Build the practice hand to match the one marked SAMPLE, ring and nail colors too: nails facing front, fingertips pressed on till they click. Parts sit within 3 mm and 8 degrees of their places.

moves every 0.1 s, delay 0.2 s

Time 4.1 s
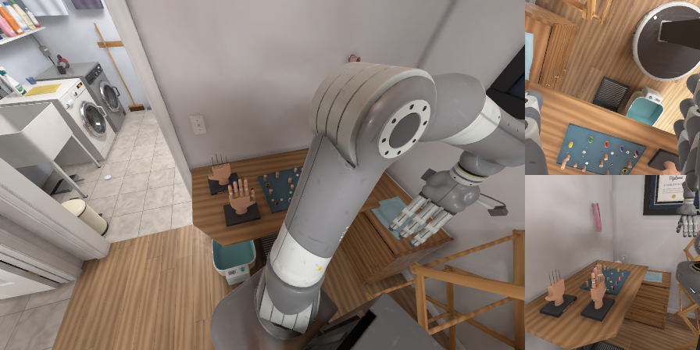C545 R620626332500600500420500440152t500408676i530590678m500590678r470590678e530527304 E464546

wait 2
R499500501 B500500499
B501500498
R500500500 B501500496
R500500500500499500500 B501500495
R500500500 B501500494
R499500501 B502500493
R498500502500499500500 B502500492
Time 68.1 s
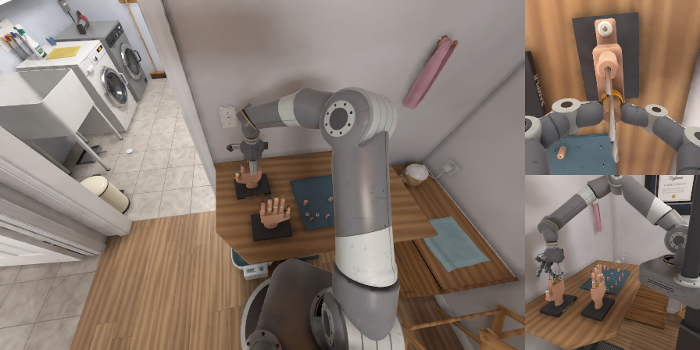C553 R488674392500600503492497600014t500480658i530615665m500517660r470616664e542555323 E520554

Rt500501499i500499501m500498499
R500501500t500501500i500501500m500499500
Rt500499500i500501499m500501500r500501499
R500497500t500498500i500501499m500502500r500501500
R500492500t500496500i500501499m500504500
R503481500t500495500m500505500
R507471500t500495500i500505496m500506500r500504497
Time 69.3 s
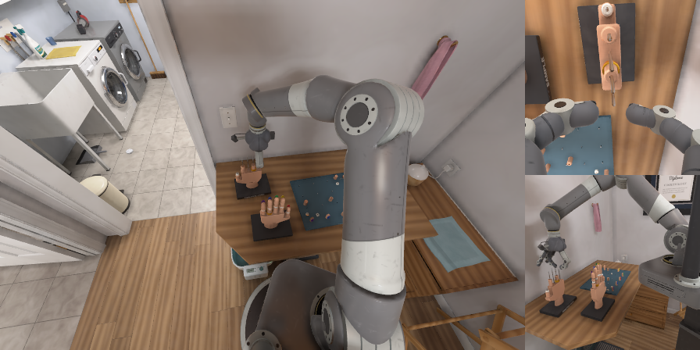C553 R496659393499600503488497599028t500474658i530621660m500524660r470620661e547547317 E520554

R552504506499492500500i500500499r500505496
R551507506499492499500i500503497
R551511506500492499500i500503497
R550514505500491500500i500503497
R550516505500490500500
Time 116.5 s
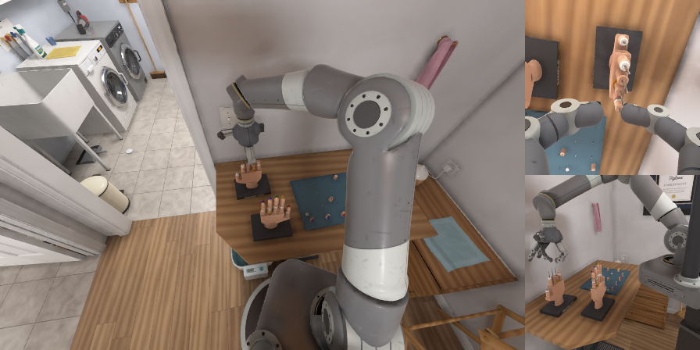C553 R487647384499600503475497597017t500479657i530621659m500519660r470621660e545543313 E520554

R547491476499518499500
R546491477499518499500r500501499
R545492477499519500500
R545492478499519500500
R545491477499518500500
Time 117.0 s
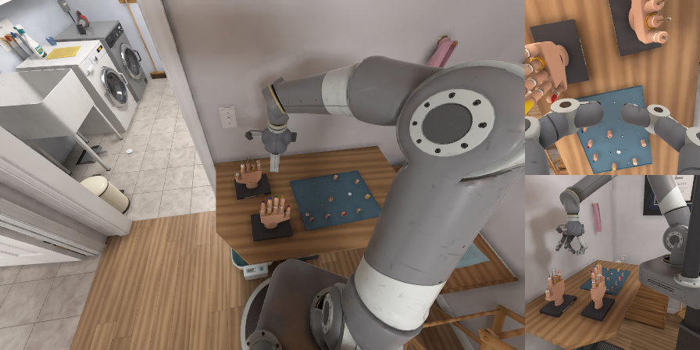C553 R513642371500600503510497599017t500479657i530625657m500519660r470624657e553530292 E520554

R546491477499518500500
R547491477499518499500
R547492476499517499500
R546498477499515500500
R542507479499512500500
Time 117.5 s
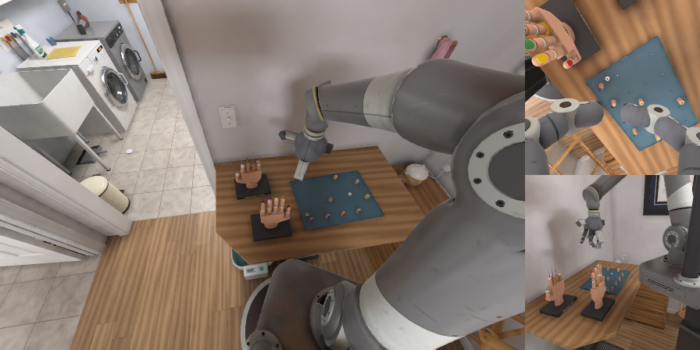C553 R539637359501600503544497590017t500479657i530624657m500519660r470625657e552523272 E520554

R526527487499508499500
R509547496
R501555501
R499555501e522512536
R499555500501500500500
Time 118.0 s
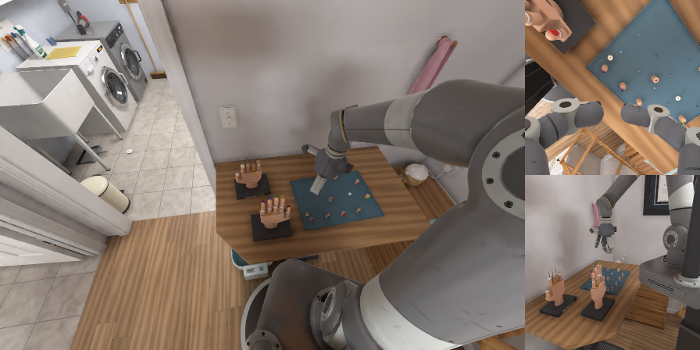C553 R554651351501600502558498582017t500479657i530624657m500519660r470625657e554522269 E520554

R499555500
R499555501
R498555500
R499554500
R499553500
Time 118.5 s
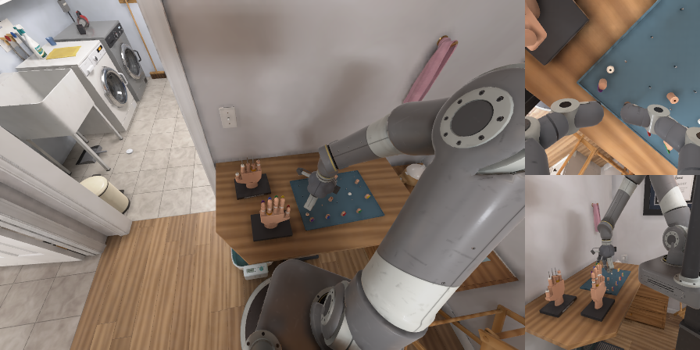C553 R554682351501600501558498581017t500479657i530624657m500519660r470625657e564531291 E520554

R499549501
R499542501
R499531500
R499521500
R499511500
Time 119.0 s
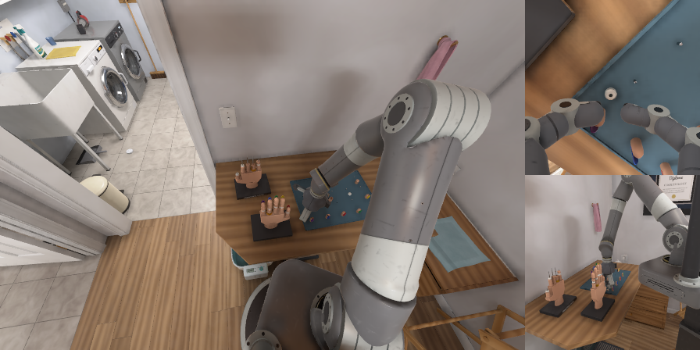C553 R554708351501600501558498581017t500479657i530624657m500519660r470625657e564546314 E520554

hold
hold
hold
R500504501
R500508500t500504501m500496500
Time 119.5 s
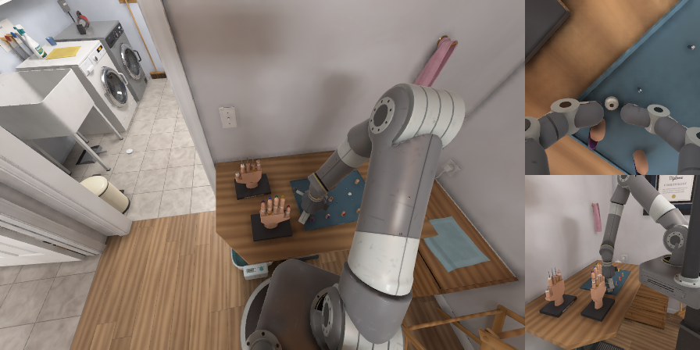C553 R554712351501600502558498582017t500479657i530624657m500519660r470625657e561550318 E520554

R500506500t500505501m500495500
Rt500505500m500495500
Rt500504500m500495500
Rt500500499m500498499
Rt500501498i500497502m500495497r500495504
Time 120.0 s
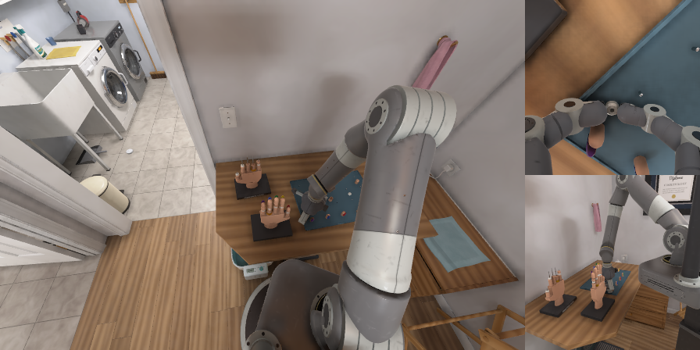C553 R554715352501600502558497582009t500482658i530624657m500515661r470625657e560552320 E520554

R500499500i500493506r500493506
R500494500t500503498i500493506m500495497r500492506
R500488500t500503499i500492506r500492506
R500480500i500492506r500492506e508486485
R500472500i500493505m500496499r500492505e510482478
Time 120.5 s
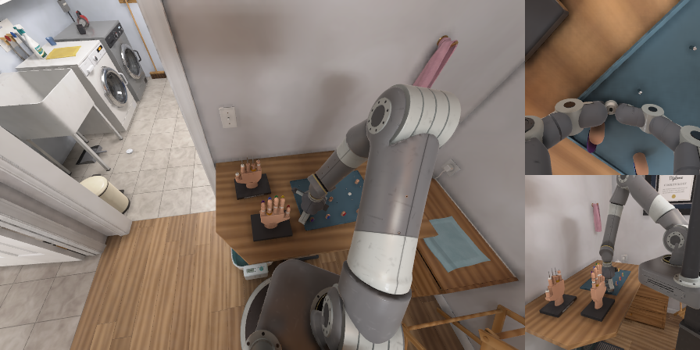C553 R554713351501600502558497582007t500482658i530618663m500513659r470617663e561551319 E520554

R500462500i500493505r500492505e509476470
R500455499m500496498r500492505e507474464
R500451500e505474461
R500450500t500504499m500495498r500494504
R500449500
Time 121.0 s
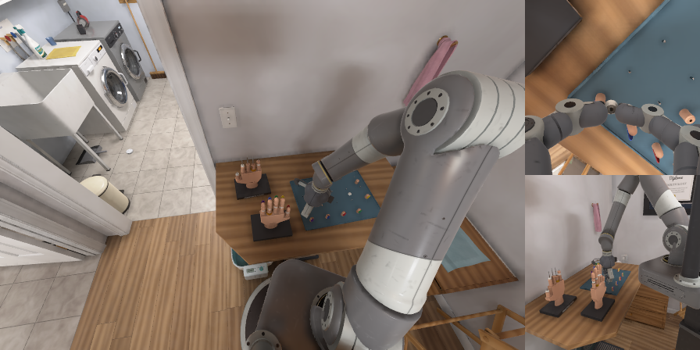C553 R554693352502600503558497582007t500483658i530607670m500513660r470605671e564539305 E520554

R500449500
R500449500
R499449501
R495450504499498500500
R490453507499496500500
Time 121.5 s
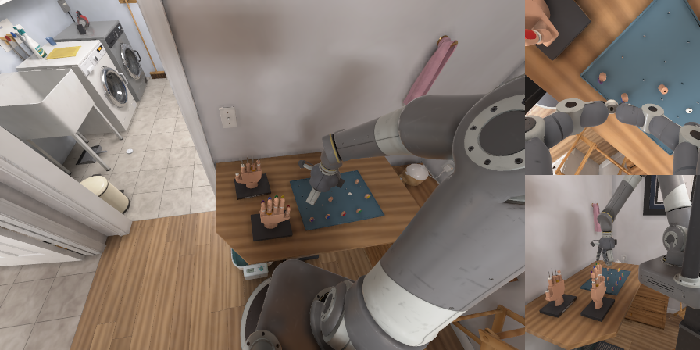C553 R554664351502600503558496582007t500483658i530607671m500513661r470600674e561526281 E520554

R478463514499493500500
R467475522499489501500
R460489527499487501500
R457498528499487500500
R457502528500487500500
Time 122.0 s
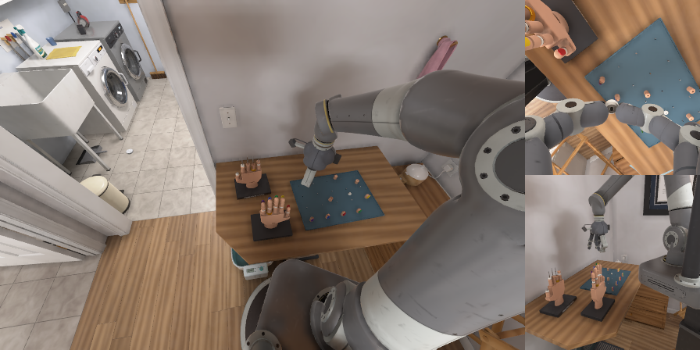C553 R542644359501600503546497589007t500483658i530607671m500513661r470600674e555523272 E520554

R456502528500486500500
R456502527500485500500e502516536
R457502528501485501500
R458502528501486501500
R457502527501487500500
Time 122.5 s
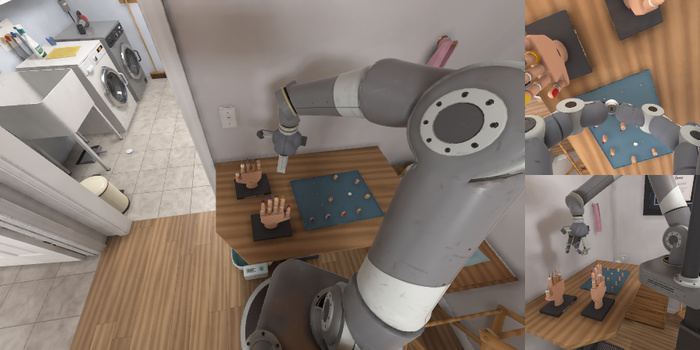C553 R517645374501600502520498598007t500483658i530607671m500513661r470600674e556530291 E520554

R456504527501487500500
R459506526501488501500
R467512522501491501500
R475517516501494500500
R485518509501497500500
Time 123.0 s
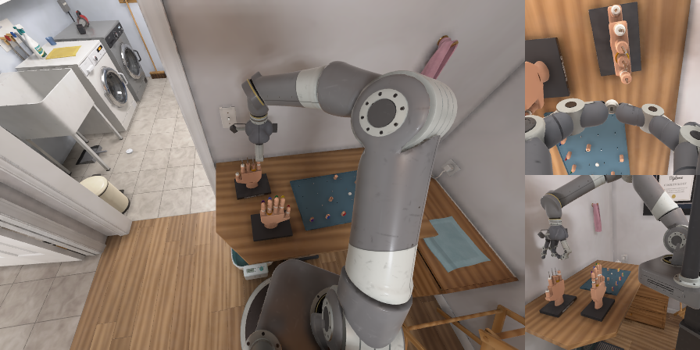C553 R494647388500600502496498600007t500483658i530607671m500513661r470600674e549542310 E520554

R494515504
R500508501
hold
hold
R500500500
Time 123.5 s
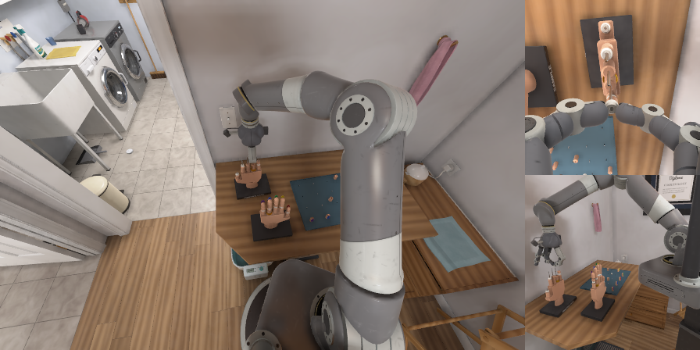C553 R488655392500600502492498600007t500483658i530607671m500513661r470600674e544549318 E520554

hold
R500503500
R500506500
R500508500
R500509499
R501513500
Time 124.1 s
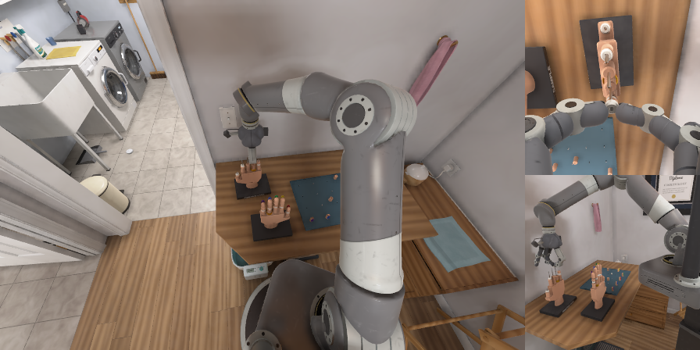C553 R488656392500600503492497600007t500483658i530607671m500513661r470600674e544549318 E520554

R500517500
R500519500
R500518500
R500513500e503506506
R501506500
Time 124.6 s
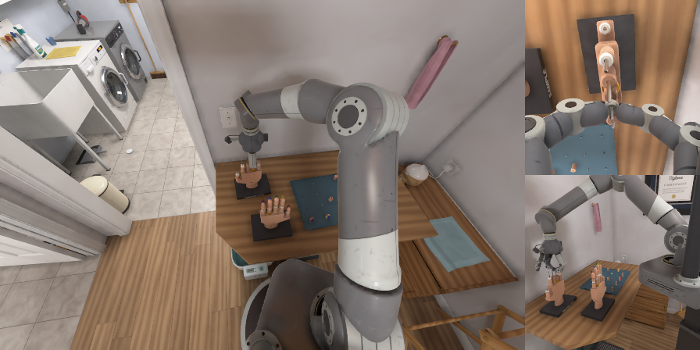C553 R488664392500600503492497600007t500483658i530607671m500513661r470600674e544552321 E520554

R501502500
hold
hold
hold
R500501500t500502499m500497498
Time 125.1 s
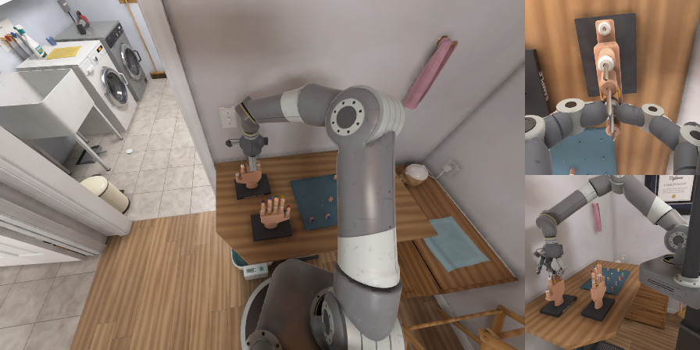C553 R488668392500600503492497600007t500483658i530607671m500513661r470600674e544553323 E520554

Rt500501500m500499500
R500498500t500499500m500501500
R501493500
R505482500t500497500m500502500
R512476501t500494500i500508494m500507500r500511493
R528488503t500495500i500511492r500516490
R543507505i500512491m500504499r500516489
R551517506t500499499i500511492r500513490
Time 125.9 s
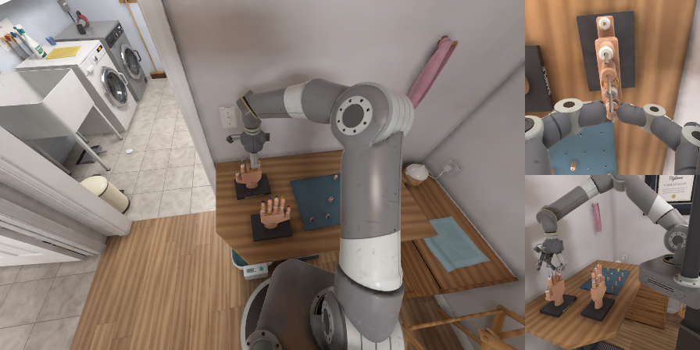C553 R491661392500600503492497600012t500481659i530608670m500516661r470602673e546550320 E520554

R552519506i500507494r500509493
R551519505i500504496r500506495
R551519505i500502498r500503497e527507502
R551519506
R551519506i500503497
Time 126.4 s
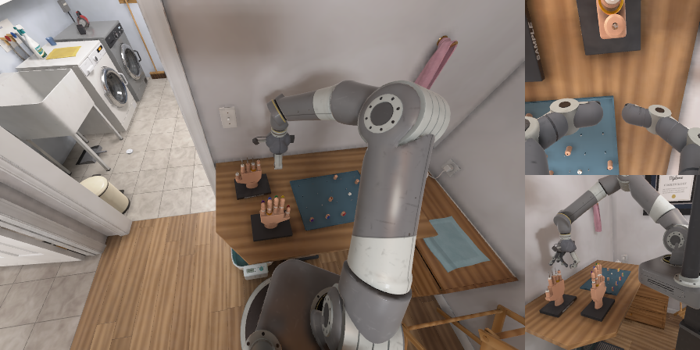C553 R517669396500600503492497600019t500478657i530621660m500520660r470623658e558550319 E520554

R551519506500500500500i500505496
R551520506r500501500
R551520505
R551519506
R551518506
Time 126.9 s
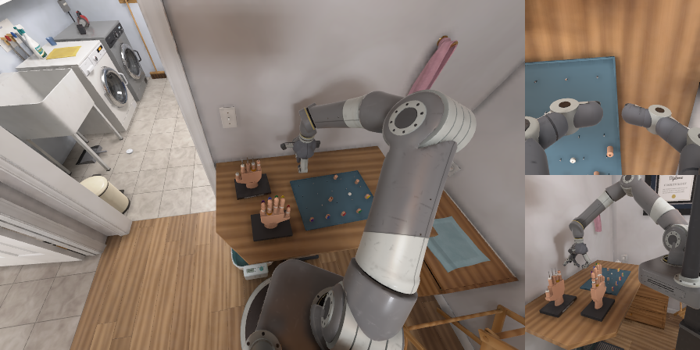C553 R546680399500600502492498600019t500478657i530622660m500520660r470625657e573555320 E520554

R550519505
R551519505e526519501
R551519506
R551519506
R549520505
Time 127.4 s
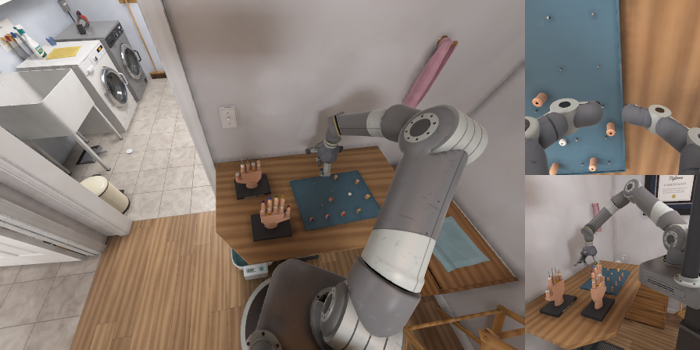C553 R574690403500600502492498600019t500478657i530623658m500520660r470625657e586564321 E520554

R539523504
R527527503
R513525502
R504519501
R500510500
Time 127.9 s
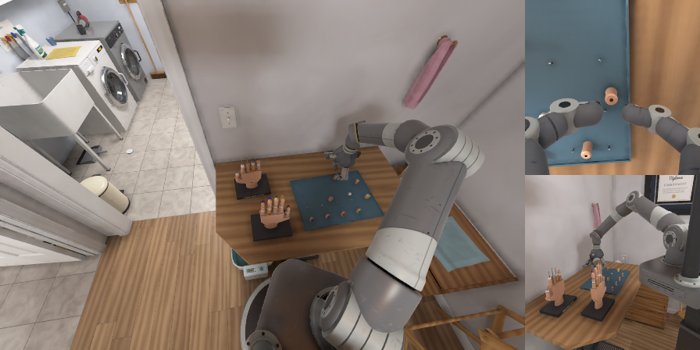C553 R597703406499600502492498600019t500478657i530623658m500520660r470625657e596577323 E520554

hold
hold
hold
R500504500
R500507500t500504500i500501498m500496500
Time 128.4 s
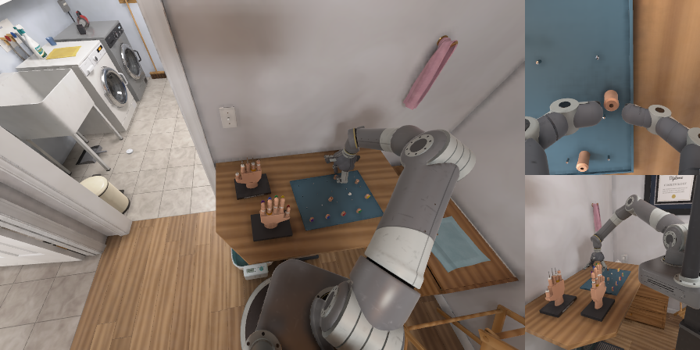C553 R599709406500600503492497600019t500478657i530623658m500520660r470625657e597581325 E520554

R500505500t500505500m500495500
hold
R500500500t500504500m500495500
Rm500495500
Rt500499500m500499500
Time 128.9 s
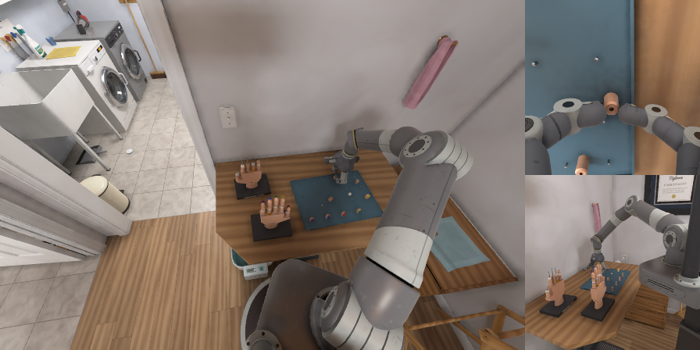C553 R599710406500600503492497600011t500482657i530620661m500516660r470625657e597582325 E520554

Rt500500499i500504497m500497498r500498502
Rt500501498i500499501m500496497r500494505
R500500500t500503499i500496503m500495498r500492507
R500495500t500503499i500493506r500492506
R499488500i500494505r500492506
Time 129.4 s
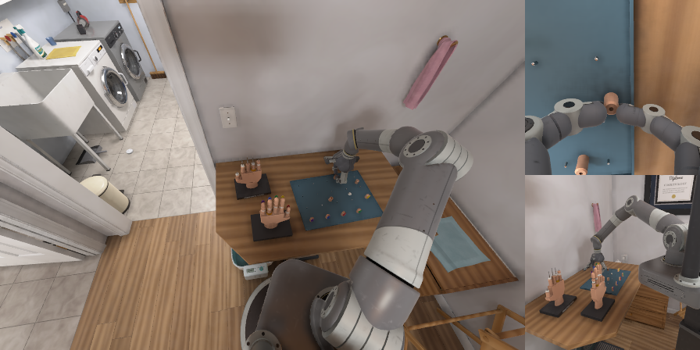C553 R599710406500600503492497600009t500482657i530621661m500514659r470623659e597582325 E520554

R495479499i500494504r500493505
R489472498t500504499i500497502r500492505
R477469497e492478493
R465469497t500504498i500503498r500494503
R457472495r500494503
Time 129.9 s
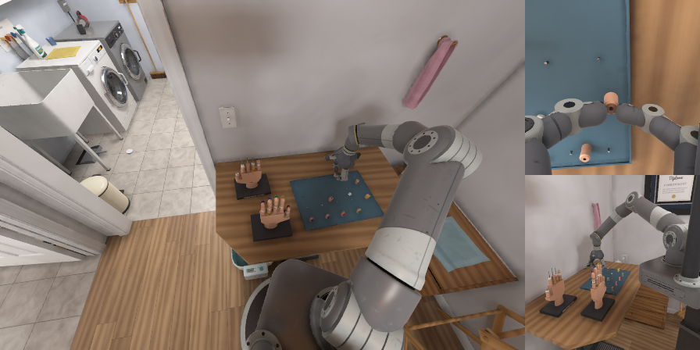C553 R596702406500600503492497600008t500482658i530608670m500513660r470610668e595575323 E520554

R452476495i500503498r500494503
R451478494
R451478494
R451477494
R451477495
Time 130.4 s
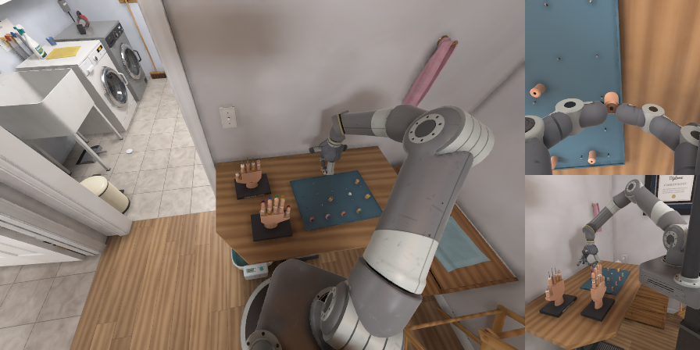C553 R573687403500600503492497600008t500483658i530610669m500514660r470601673e585562320 E520554

R451478495e481487497
R451478494
R453478494
R451477495
R451477495
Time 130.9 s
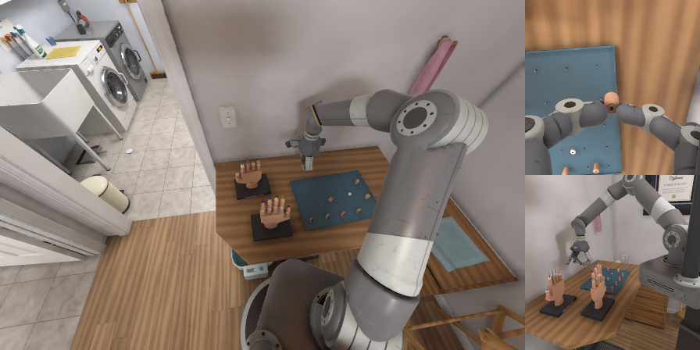C553 R545674399500600503492497600008t500483658i530611669m500514660r470601673e572553318 E520554

R452477494
R452477494
R451478494
R451478495
R452479495e481500501
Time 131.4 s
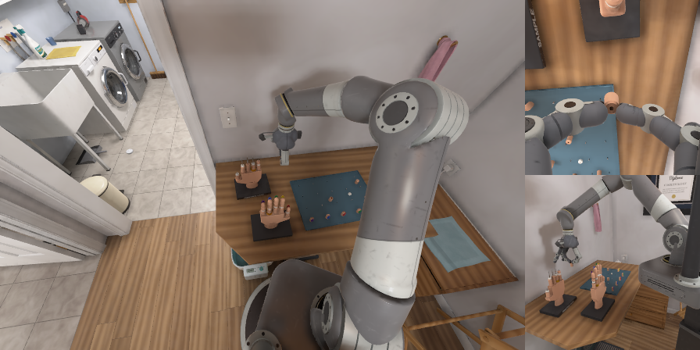C553 R518661396500600503492497600008t500483658i530611669m500514660r470601673e559547316 E520554

R457482495
R463486496
R473493497
R482500498
R492502500
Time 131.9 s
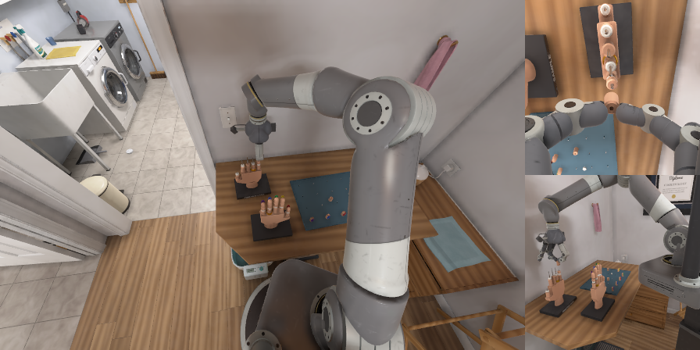C553 R493650393500600503492497600008t500483658i530611669m500514660r470601673e547546316 E520554

hold
R500499499
R500499499
hold
hold
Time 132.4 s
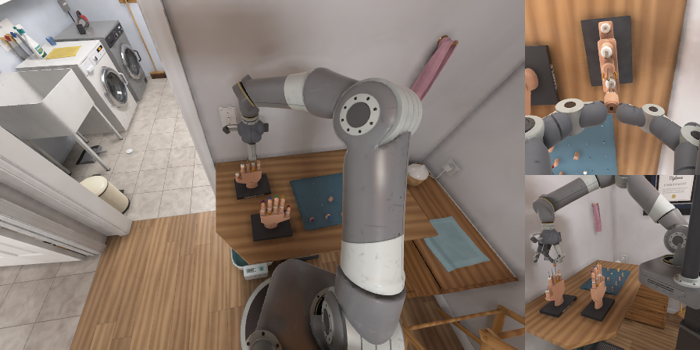C553 R488651392500600503492497600008t500483658i530611669m500514660r470601673e545547317 E520554

R501503500
R501506499
R501508500
R500508500
R500510500
R500513500
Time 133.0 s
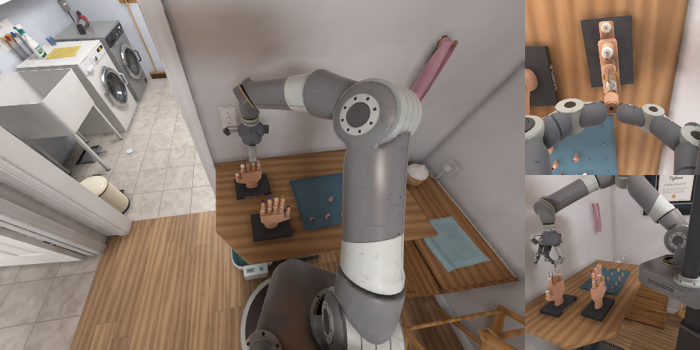C553 R488653392500600503492497600008t500483658i530611669m500514660r470601673e545548317 E520554

R500515500
R501514500
R501509500
R501505500
hold
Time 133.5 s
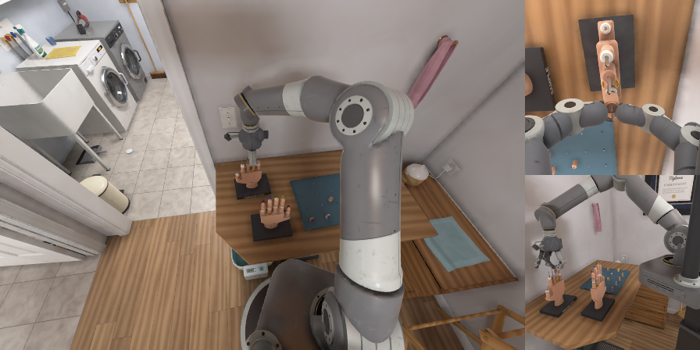C553 R488660392500600503492497600008t500483658i530611669m500514660r470601673e545550320 E520554

R500501500
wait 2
Rt500502499m500497499
Rt500500501m500499500
R500498500t500498500m500502500
R502494500t500497500m500503500
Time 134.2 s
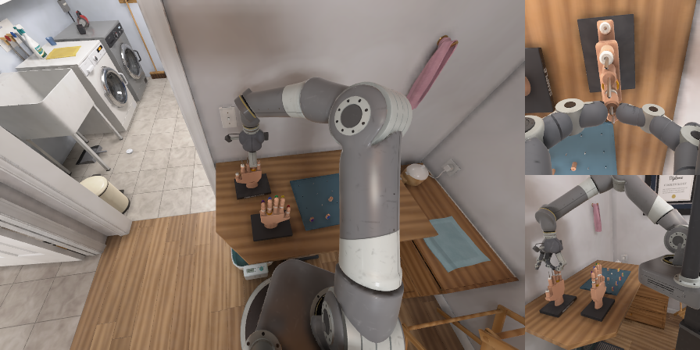C553 R488661392500600503492497600008t500483658i530611669m500514660r470601673e545551320 E520554

R513489498500499500500t500495500i500503498m500507500r500504498
R527487496500498500500i500508494m500505500r500513492
R540490496500496500500i500510492r500516490
R549496495499494500500t500500499i500510492m500500499r500515490e529489487
R553502495499493500500t500501500i500505496m500499500r500511492
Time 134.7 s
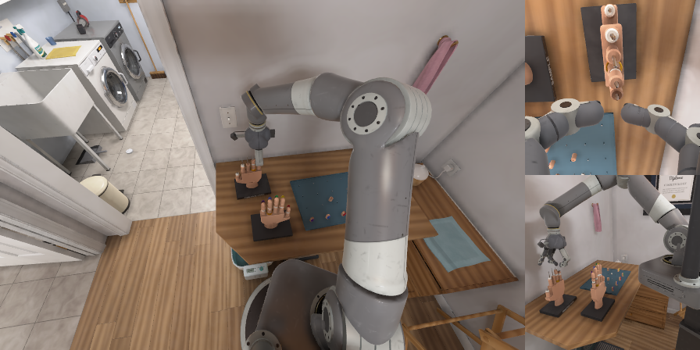C553 R496657391500600503489497599018t500478658i530615665m500519660r470608669e548547317 E520554

R554506495500493500500i500505496r500508494
R552512494500492500500i500503497r500505496
R551516494499492500500
R550521495499492500500r500501499
R549524495500491500500
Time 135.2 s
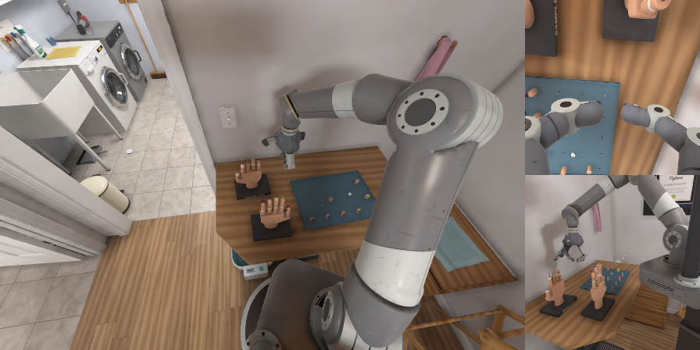C553 R526661389499600503475497597017t500479658i530623658m500519660r470624658e563543310 E520554

R548524495500491500500e527508498
R548524495500491499500e528510499
R549524495500491499500r500502498
R548524495500491500500
R548524495500491500500
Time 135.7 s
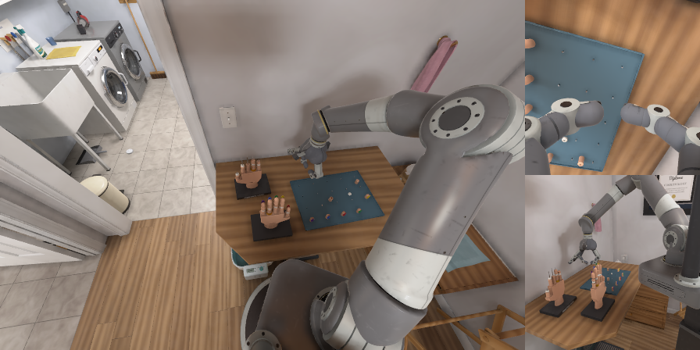C553 R553674386499600502458497591017t500479658i530624657m500519660r470623659e578546308 E520554

R548525495500491500500r500503497
R549524495500492500500
R549524495501492499500
R548524495501492499500
R548525495500492500500
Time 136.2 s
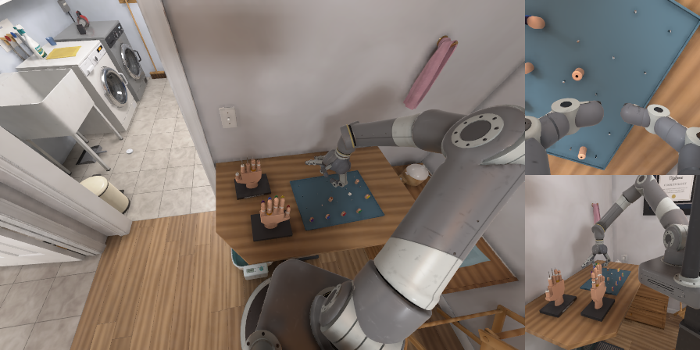C553 R580688384498600502443497582017t500479658i530624657m500519660r470623659e593554308 E520554

R547526496500493500500e528524496
R545527496500494499500
R537528496501495499500
R526529497501496500500
R515525498
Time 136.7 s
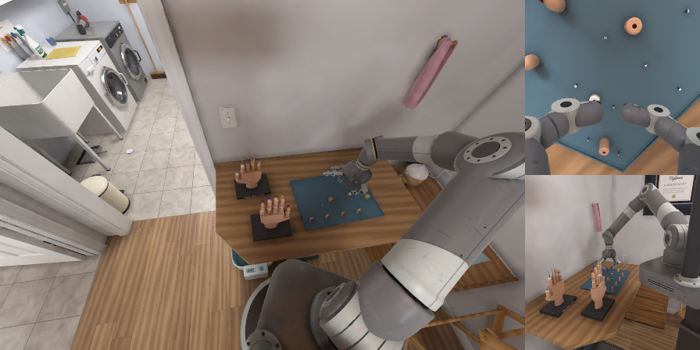C553 R606702382498600501432498573017t500479658i530624657m500519660r470622659e607566307 E520554

R507519500
R501510500
R500502499500500499500
hold
hold
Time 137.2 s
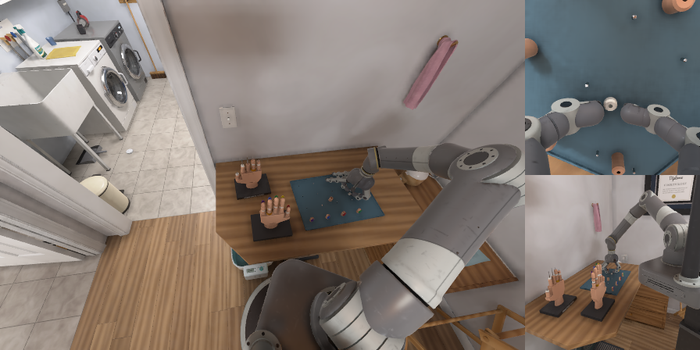C553 R612713381498600502430497571017t500479658i530624657m500519660r470622659e612575308 E520554

R500504501
R500508500t500504500m500495500r500502498
R500506500t500505500
Rt500505500m500494500
Rt500504500m500494500
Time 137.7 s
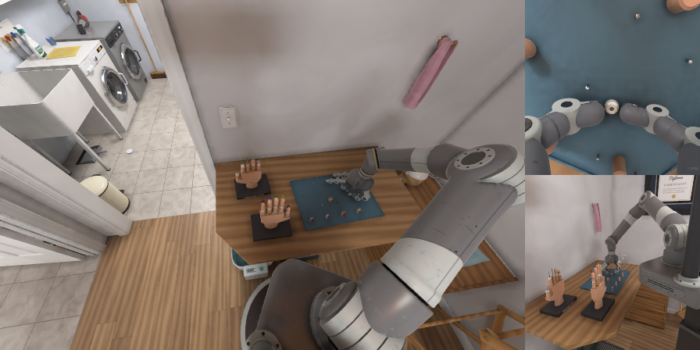C553 R612715381498600502430498571013t500480658i530624657m500517661r470622659e612576309 E520554

Rt500500499m500497498
Rt500501498i500494505m500495496r500499500
R500500500i500493506r500496504
R500495500t500503498i500492506m500495498r500494505
R499488500i500492506m500496499r500495503
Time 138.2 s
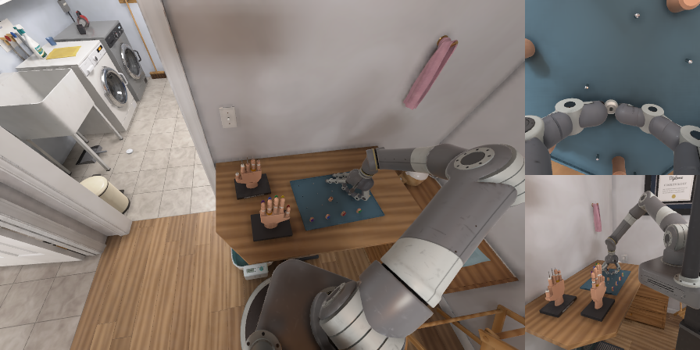C553 R612714381498600502430498571007t500482658i530622660m500513659r470619662e612576309 E520554

R496479500t500504498i500492506r500496503
R491472501500501500500i500492505r500496503
R479469501500503500500i500492505r500494504
R467468503500505500500i500492505m500495498r500496503
R458469504499506500500i500492504e480477499
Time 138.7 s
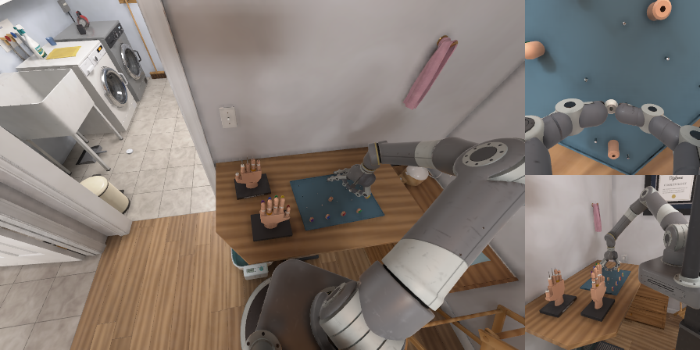C553 R609704381498600502431497572007t500483658i530609669m500513660r470612667e610570307 E520554

R455473504499506500500
R454475504500507501500r500501499
R453475504500507501500
R453474504499507500500
R453474504499508500500
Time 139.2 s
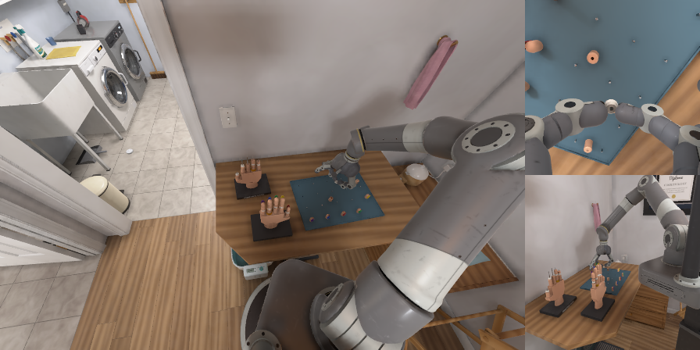C553 R585688383498600503440497580007t500483658i530600673m500513660r470608670e598557306 E520554

R453475504500508501500
R454475504500508501500
R454475504499509500500
R453475504499509500500e478490501
R453475504500508500500
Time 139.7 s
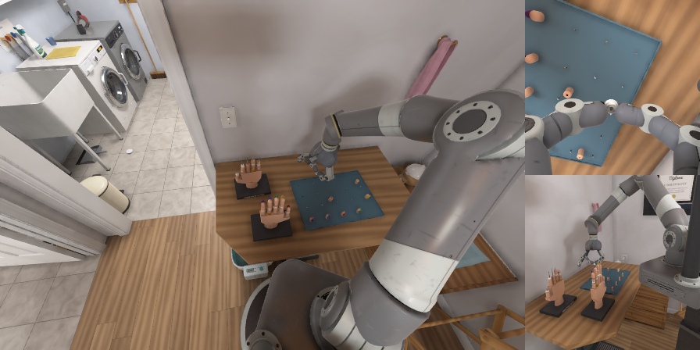C553 R559674385499600503454497589007t500483658i530600673m500513660r470606672e583547306 E520554

R455475504500508500500
R454475504500508501500
R453475505500508501500
R452476505500508500500
R451479504500508500500
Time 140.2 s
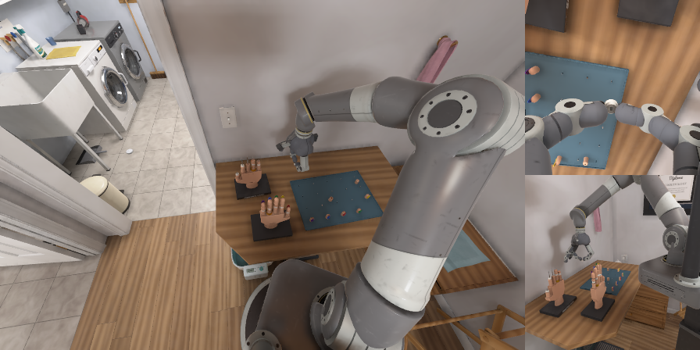C553 R533660387499600503469497595007t500483658i530600673m500513660r470606672e569542306 E520554

R450484504500508500500
R450488504500507500500e479507512
R448493505500506501500e479510515
R449498505500506501500
R454502504500505500500
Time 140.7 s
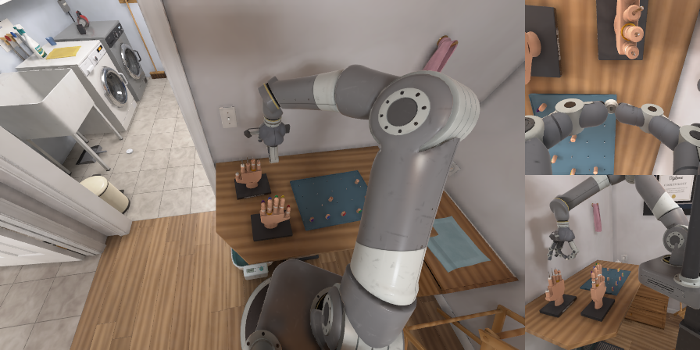C553 R505650389500600503484497599007t500483658i530600673m500513661r470606672e556542310 E520554

R461504503500504500500
R472506502
R484507501501501501500
R493505501
hold
